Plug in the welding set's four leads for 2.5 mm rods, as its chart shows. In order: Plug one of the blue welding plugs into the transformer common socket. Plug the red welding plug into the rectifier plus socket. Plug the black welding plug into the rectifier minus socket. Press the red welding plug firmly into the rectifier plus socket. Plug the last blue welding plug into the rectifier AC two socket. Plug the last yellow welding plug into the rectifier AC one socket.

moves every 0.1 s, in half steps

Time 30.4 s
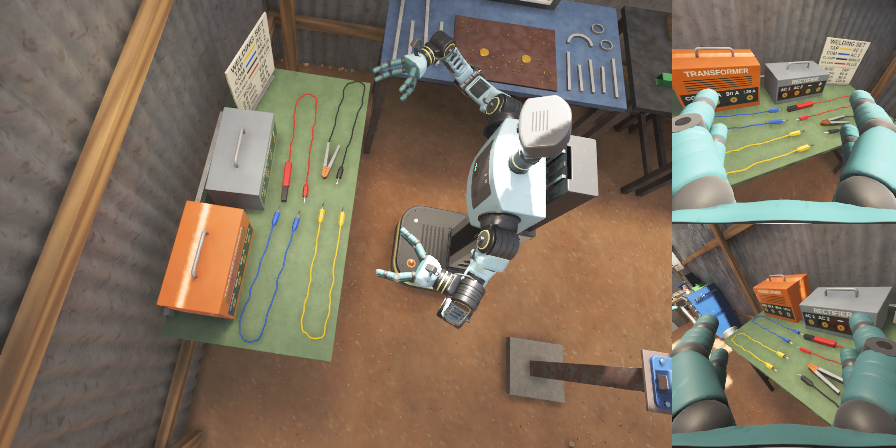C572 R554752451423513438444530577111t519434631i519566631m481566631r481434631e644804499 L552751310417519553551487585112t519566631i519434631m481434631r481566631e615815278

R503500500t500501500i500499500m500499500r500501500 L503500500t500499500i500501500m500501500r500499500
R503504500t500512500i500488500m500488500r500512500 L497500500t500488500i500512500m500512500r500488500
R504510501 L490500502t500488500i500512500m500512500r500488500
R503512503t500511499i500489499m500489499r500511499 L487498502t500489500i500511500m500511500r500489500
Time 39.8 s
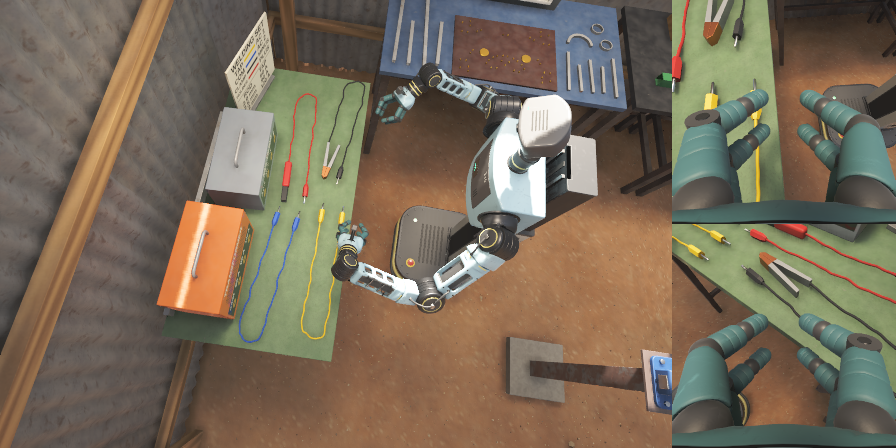C572 R559812461431560459449500586026t519479631i519521631m481521631r481479631e662817489 L530821349518562576597501476027t519521631i519478631m481478631r481522631e591809290

B533496503
B542495503
B548493503
B553493504
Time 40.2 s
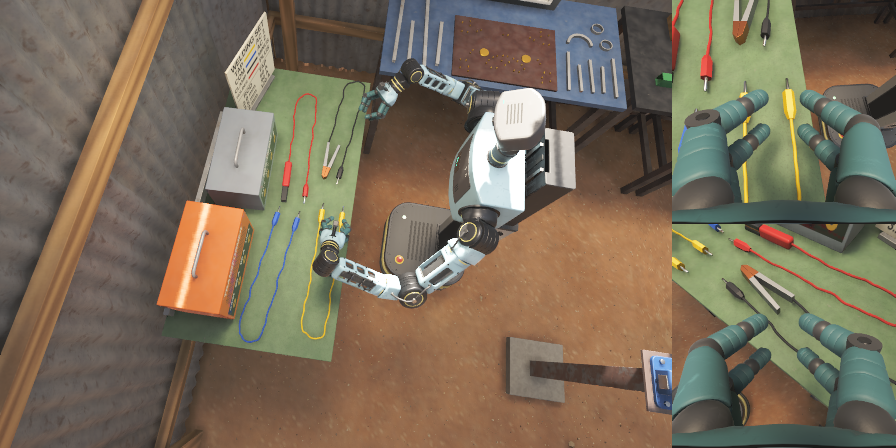C572 R543813464432560459448500585026t519479631i519521631m481521631r481479631e644817494 L516822352518562576597500477027t519521631i519478631m481478631r481522631e575809295

B556492504
B557492504
B556492504
R503498500 B554493504
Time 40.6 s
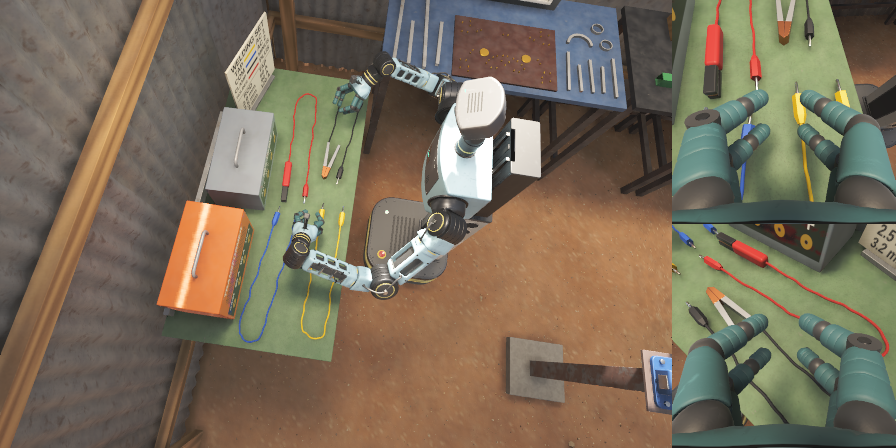C572 R515813471432560458447500585026t519479631i519521631m481521631r481479631e619817501 L490822359517562576598500479027t519521631i519478631m481478631r481522631e552809301

B550494504
B543495503
B535495503
B526496502
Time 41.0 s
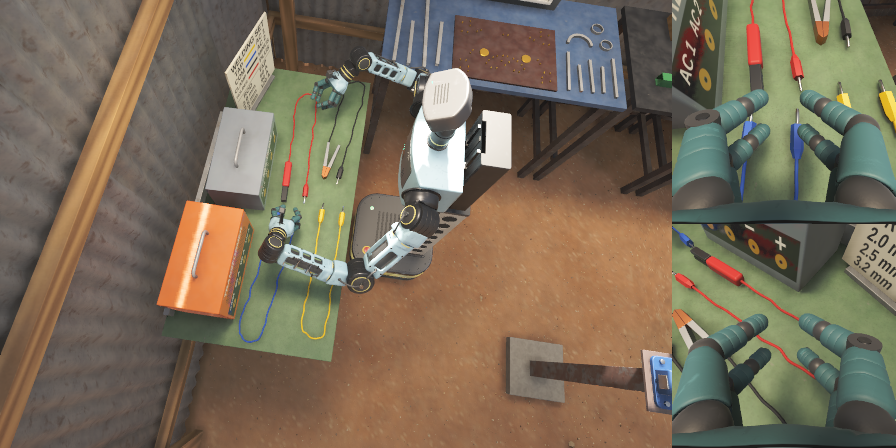C572 R495813475433560457446500584026t519479631i519521631m481521631r481479631e600817506 L471822363516562576598500480027t519521631i519478631m481478631r481522631e535810305

B516498501
hold
hold
hold
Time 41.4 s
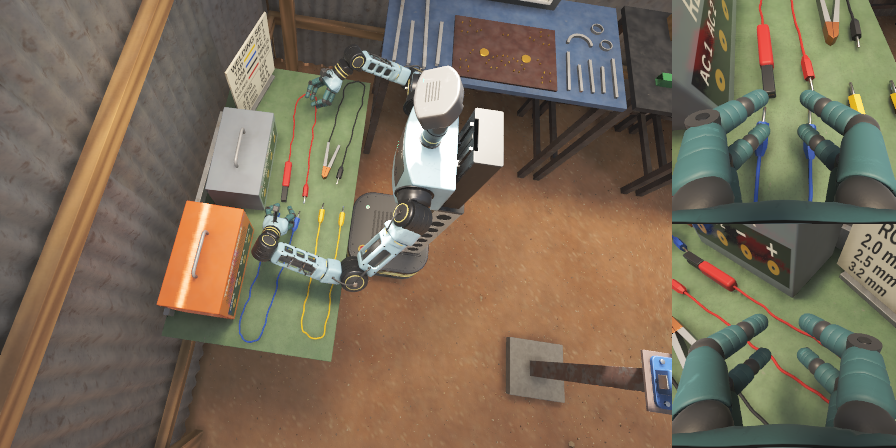C572 R492813476433560457446500584026t519479631i519521631m481521631r481479631e596817507 L468822363516562576598500480027t519521631i519478631m481478631r481522631e531810306

hold
hold
hold
hold
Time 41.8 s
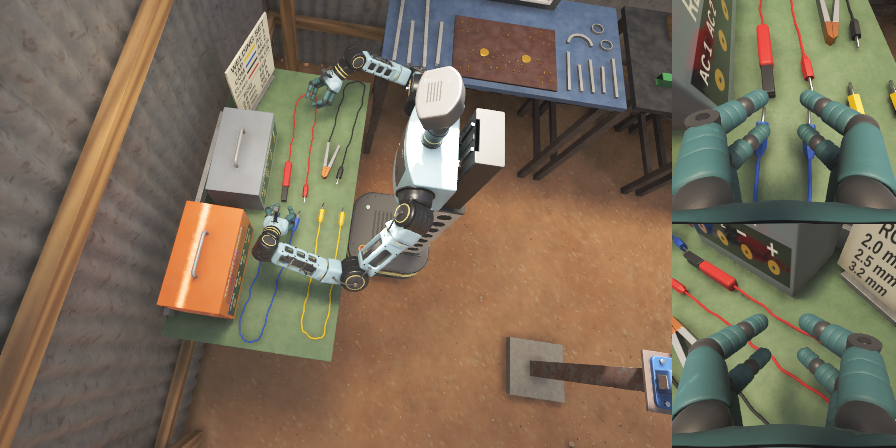C572 R492813476433560457446500584026t519479631i519521631m481521631r481479631e595817507 L468822363516562576598500480027t519521631i519478631m481478631r481522631e531809306

hold
hold
hold
L499502499
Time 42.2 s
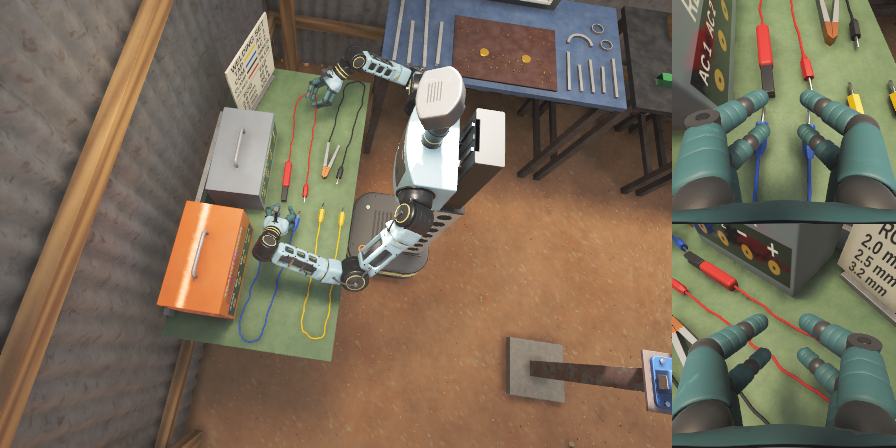C572 R492813476433560457446500584026t519479631i519521631m481521631r481479631e595817507 L468822363516562576598500480027t519521631i519478631m481478631r481522631e531809306

L484520491500502500500
L469538483500504500500
L456554477500504500500
L452556476500504500500
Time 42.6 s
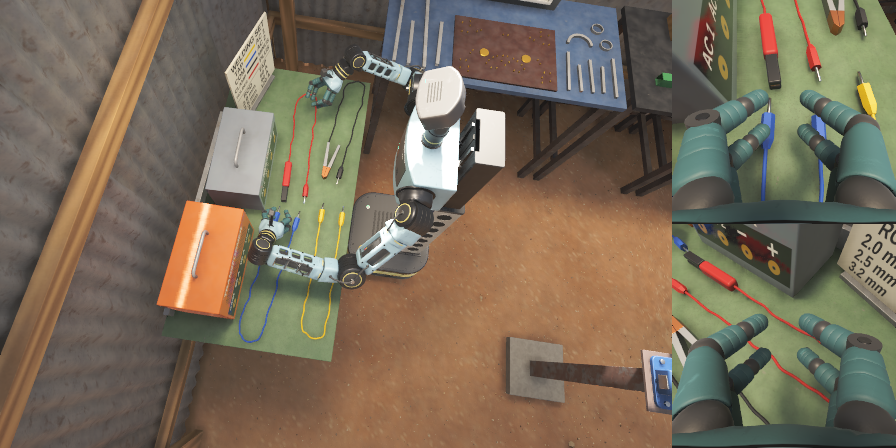C572 R492813476433560457446500584026t519479631i519521631m481521631r481479631e595817507 L463827361518562576597500478027t519521631i519478631m481478631r481522631e528808309

L461550478
L471536482499502501500
L484520491
hold
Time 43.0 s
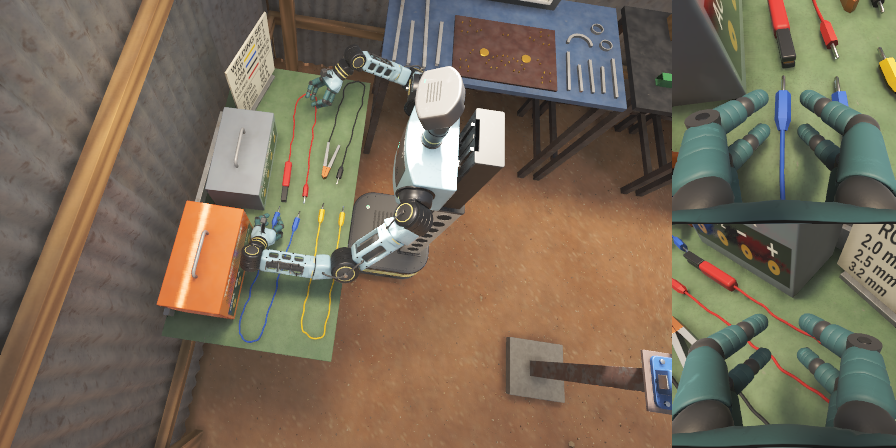C572 R492813476433560457446500584026t519479631i519521631m481521631r481479631e595817507 L457835358519562576597500476027t519521631i519478631m481478631r481522631e523806313

hold
hold
Li500490500m500490500
hold
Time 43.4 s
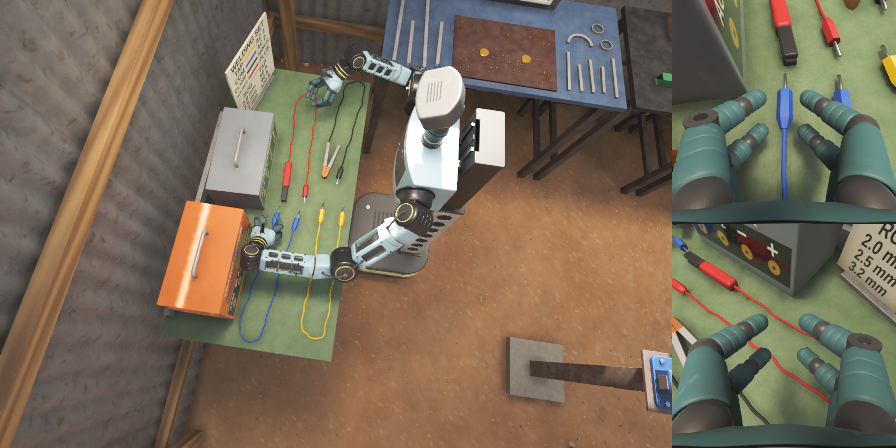C572 R492813476433560457446500584026t519479631i519521631m481521631r481479631e595817507 L456835358519562576597500476029t519521631i519477631m481477631r481522631e523805313

Lm500492500
hold
hold
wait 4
L510500504499502501500
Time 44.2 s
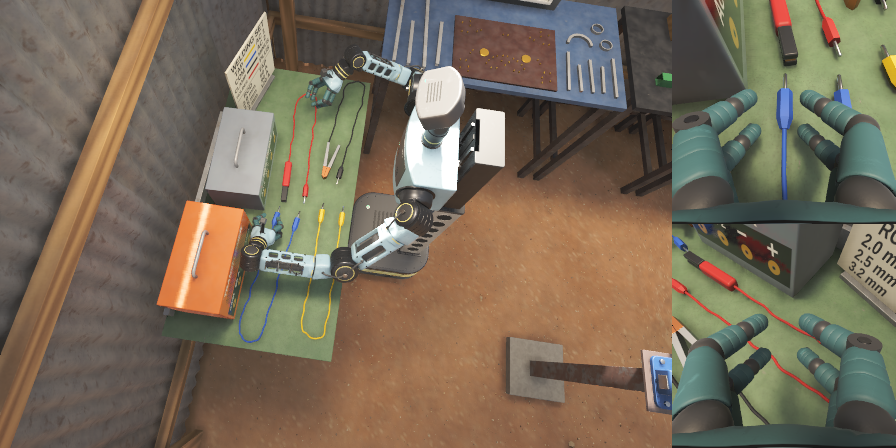C572 R492813476433560457446500584026t519479631i519521631m481521631r481479631e595817507 L456835358519562576597500476037t519521631i519469631m481469631r481522631e523806313

L518502510497504500500
L527514527497500500500
L529526540499496501500
L520532537
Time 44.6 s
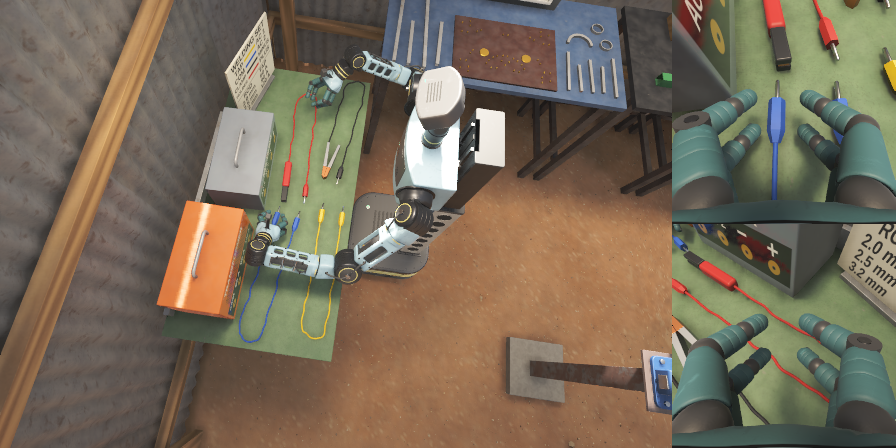C572 R492813476433560457446500584026t519479631i519521631m481521631r481479631e595817507 L461838363518564575597500476037t519521631i519469631m481469631r481522631e526809312

L509528526503500500500
L501522514
L496516507501504499500
L497510503
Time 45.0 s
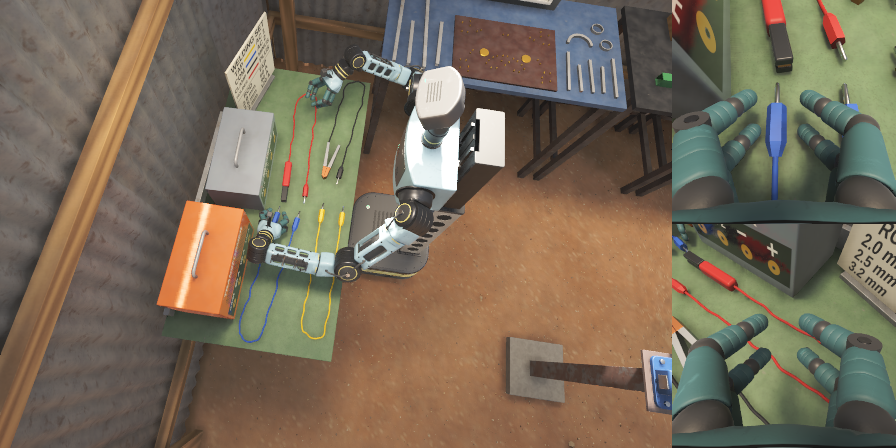C572 R492813476433560457446500584026t519479631i519521631m481521631r481479631e595817507 L460842365520563575597500475037t519521631i519469631m481469631r481522631e526811314

hold
hold
hold
Li500510500m500505500
hold
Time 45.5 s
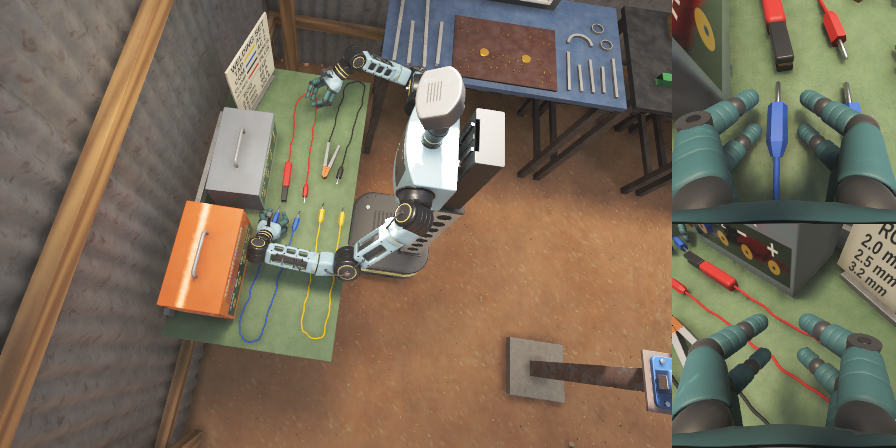C572 R492813476433560457446500584026t519479631i519521631m481521631r481479631e595817507 L460843366520563575597500475033t519521631i519473631m481471631r481522631e525810315

Li500505500m500505500
Li500504500m500505500
Lm500505500
Lt500498499i500503499m500503499r500497499
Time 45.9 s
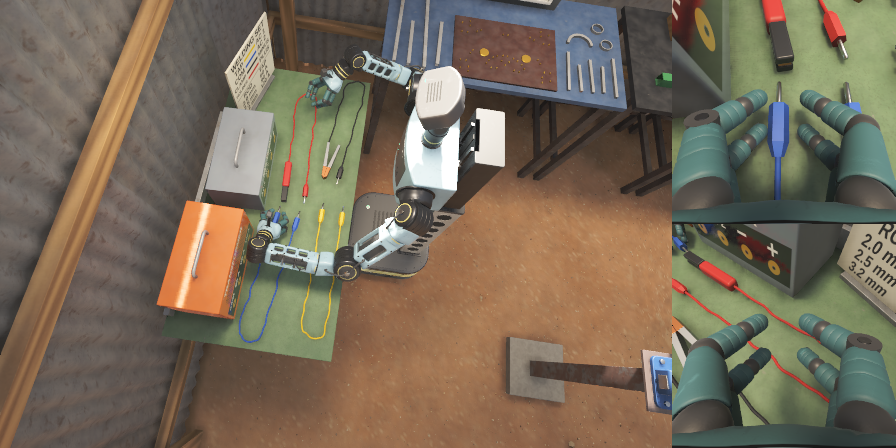C572 R492813476433560457446500584026t519479631i519521631m481521631r481479631e595817507 L460843366520563575597500475027t519521631i519478631m481476631r481522631e526810315

Lt500493498i500510497m500509497r500489497
Lt500501500i500501500m500502500r500500501
Lt500502501i500498501r500503501
hold
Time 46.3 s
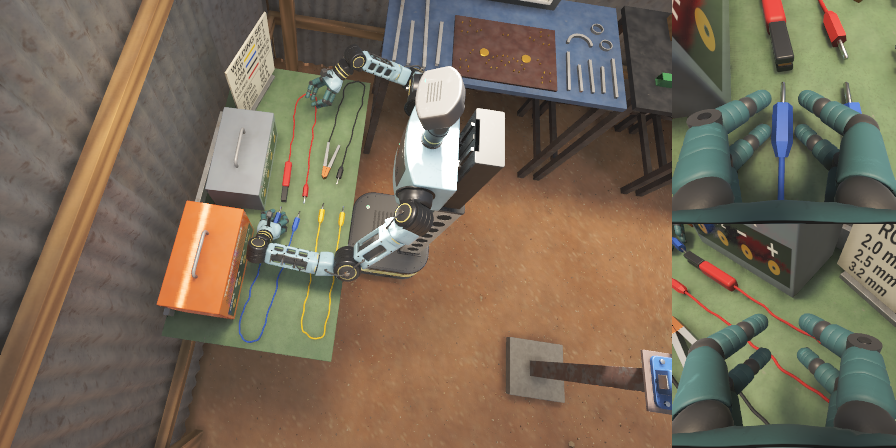C572 R492813476433560457446500584026t519479631i519521631m481521631r481479631e595817507 L460843366520563575597500475024t519520631i519480631m481479631r481520631e526810315

L500502497
L497508489
L494510486
hold
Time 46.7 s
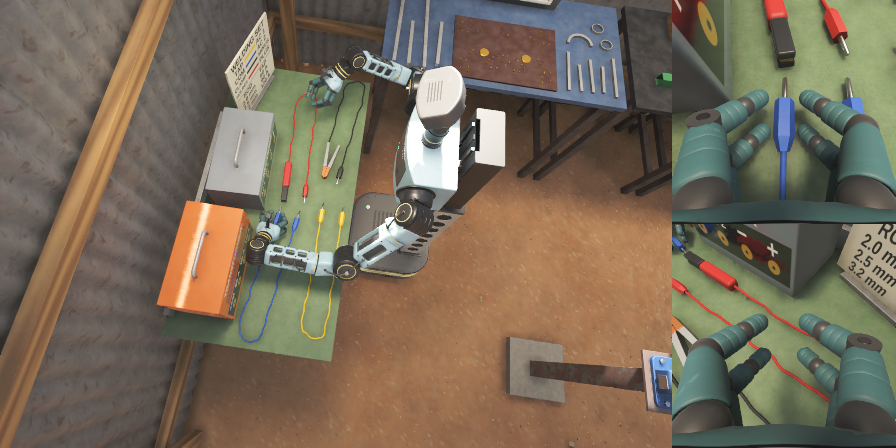C572 R492813476433560457446500584026t519479631i519521631m481521631r481479631e595817507 L459843364520563575597500475026t519521631i519479631m481479631r481522631e525810315

hold
hold
L501502496
L501498496
L501496496m500499501
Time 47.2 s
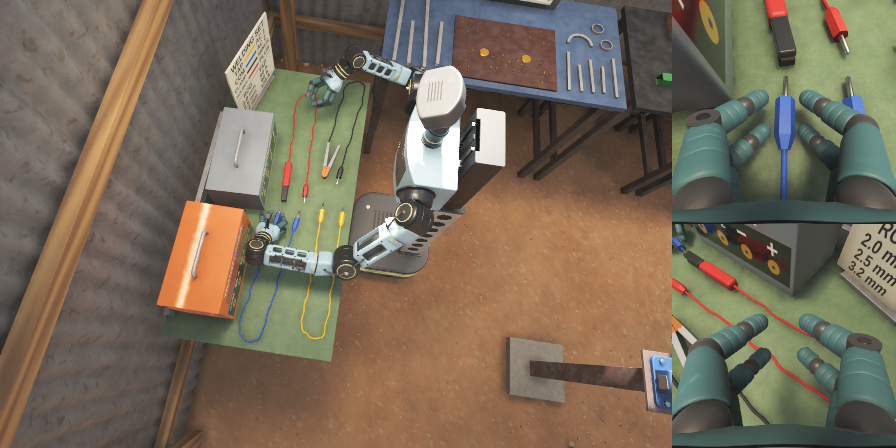C572 R492813476433560457446500584026t519479631i519521631m481521631r481479631e595817507 L459843364520563575597500475026t519521631i519479631m481479631r481522631e524809315

hold
hold
hold
hold
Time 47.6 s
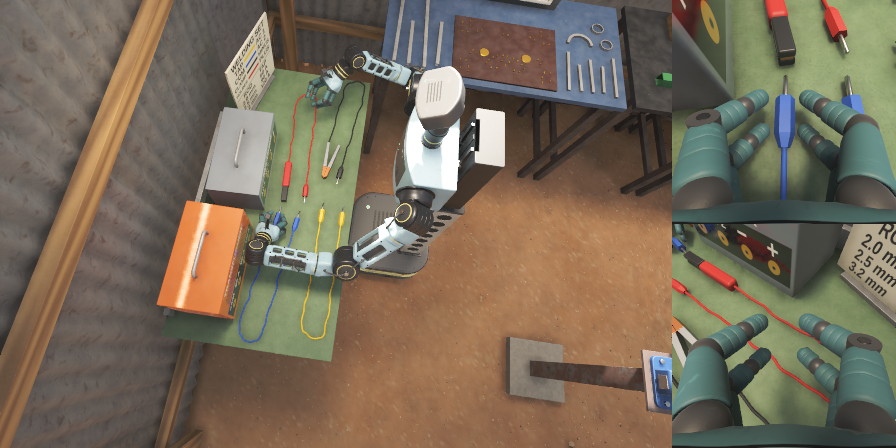C572 R492813476433560457446500584026t519479631i519521631m481521631r481479631e595817507 L459843364520563575597500475026t519521631i519479631m481478632r481522631e525809315

Lm500508499r500492500
Lm500524491r500477492
Lm500524490r500476490
Lm500524489r500477489
Lr500477489
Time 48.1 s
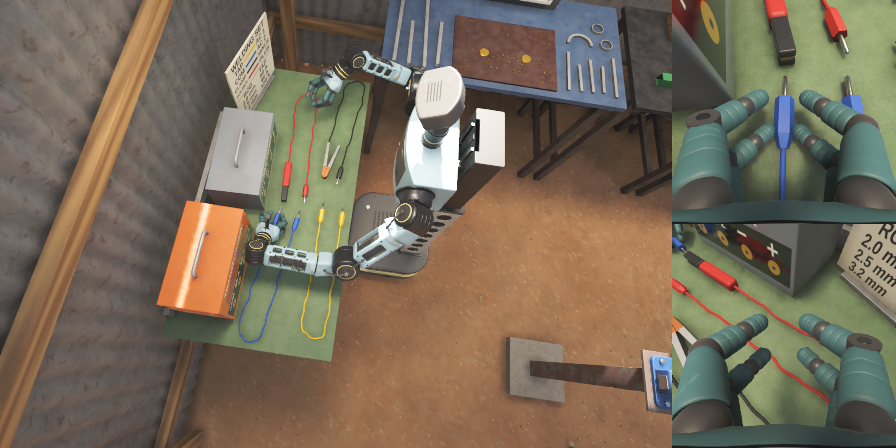C572 R492813476433560457446500584026t519479631i519521631m481521631r481479631e595817507 L459843364520563575597500475026t519521631i519479631m481484631r481516630e525809315

hold
Lm500523489
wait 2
L508484494499494501500
L515468484499486501500
L521450468496478502500
L522442455496470502500
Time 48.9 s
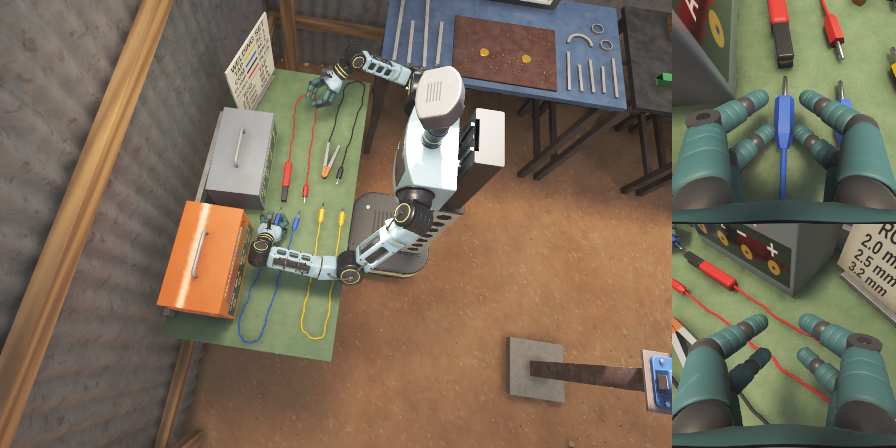C572 R492813476433560457446500584026t519479631i519521631m481521631r481479631e595817507 L461838361514564576598500482026t519521631i519479631m481484631r481516630e529811310

L519438439494464500500
L513442428497460500500
L504450420499458499500
L500458416499456499500
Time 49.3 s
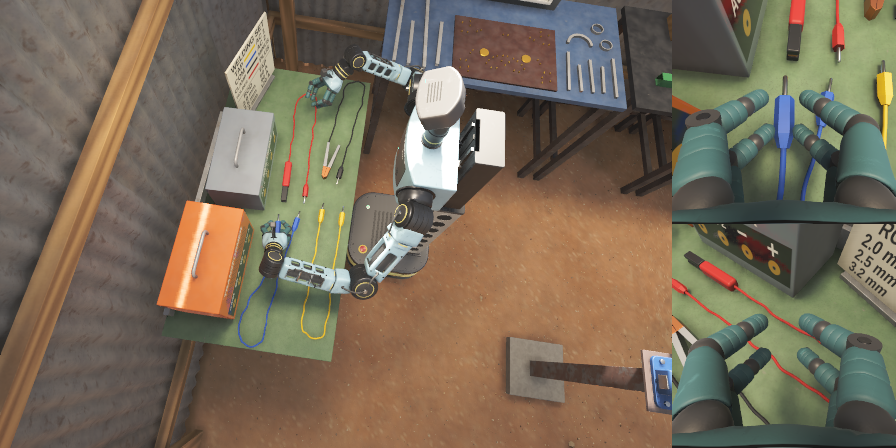C572 R492813476433560457446500584026t519479631i519521631m481521631r481479631e595817507 L462828349495566575600501507026t519521631i519479631m481484631r481516630e539810299

L494466414499456499500
L492472413500456500500
L491478411500456500500
L491484411500456500500
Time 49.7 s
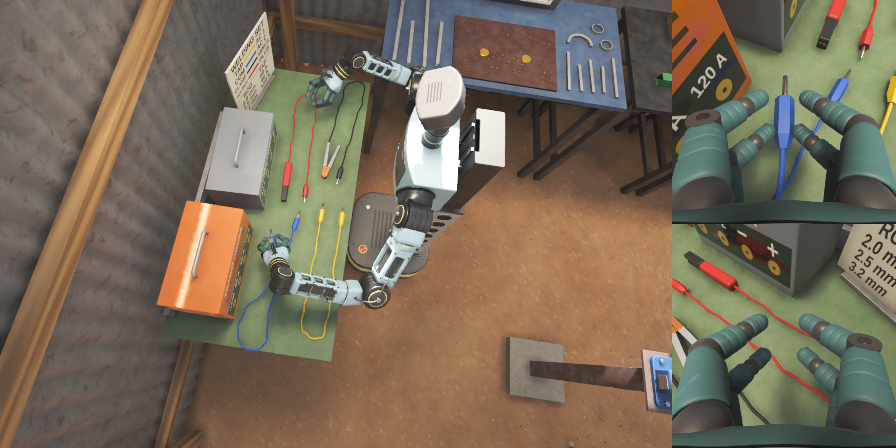C572 R492813476433560457446500584026t519479631i519521631m481521631r481479631e595817507 L460823333475567570594500534026t519521631i519479631m481484631r481516630e548808292

L491490411500456500500
L490494413500456500500
L490498413499456501500
L491500414499456501500
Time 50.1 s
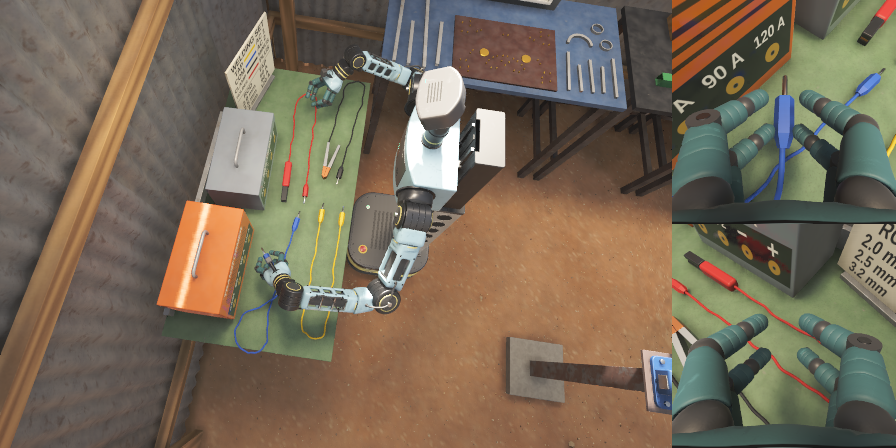C572 R492813476433560457446500584026t519479631i519521631m481521631r481479631e595817507 L458821316456566561581500558026t519521631i519479631m481484631r481516630e555807288

L494504417500456500500
L497508419500456500500
L497510422500456500500
L500512425499456501500
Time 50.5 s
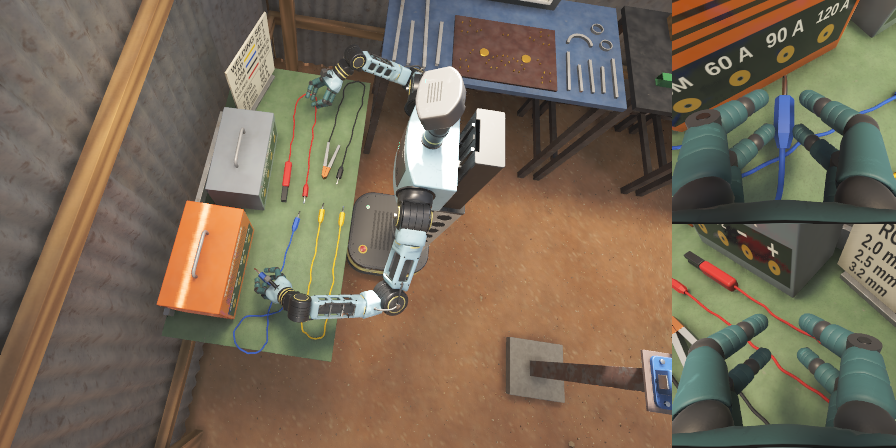C572 R492813476433560457446500584026t519479631i519521631m481521631r481479631e595817507 L456823301441566547562500578026t519521631i519479631m481484631r481516630e561808288

L500514428499454501500
L502516429499454501500
L502520435499454501500e527510503
L502520440499456501500
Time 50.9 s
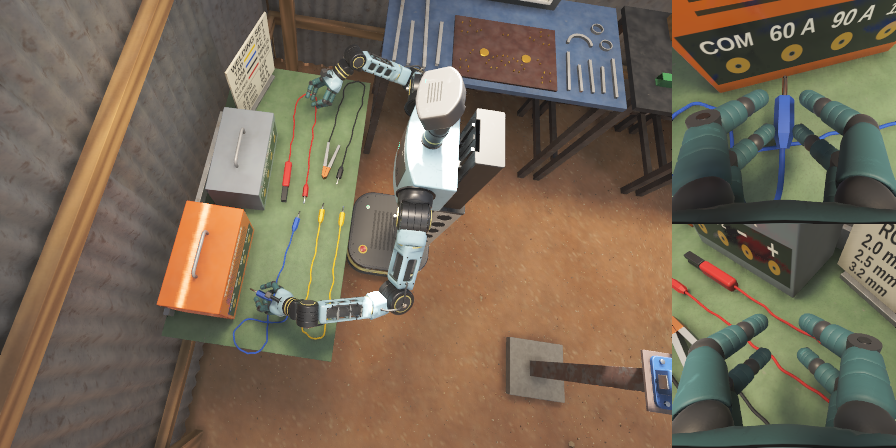C572 R492813476433560457446500584026t519479631i519521631m481521631r481479631e595817507 L456826287430566528538500593026t519521631i519479631m481484631r481516630e566810288

L502520453500462500500
L501518466501468501500
L500514482499474501500
L500510492499482501500
